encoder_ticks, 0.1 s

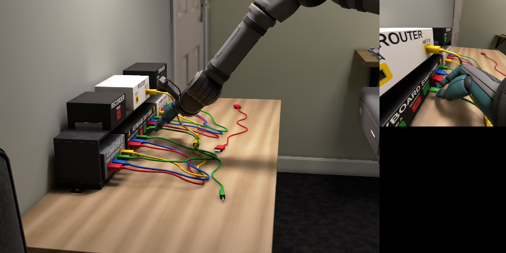R joints 30 72 21 76 53 -42 10, 640 -234 803, 70 -3 -71, -4 -100 1, 0, tips 8 32 105, 15 46 106, 5 37 54. Torso joints 581. Base. Camera 335 1009 1165, 17 -95 -28, -98 -17 -1
2387,2863,2282,2917,2654,1573,2167,0,8,32,105,15,46,106,5,37,54,581,0,0,2048

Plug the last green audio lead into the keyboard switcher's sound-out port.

2379,2871,2284,2902,2665,1574,2155,0,17,66,85,21,10,84,5,37,54,581,0,0,2048
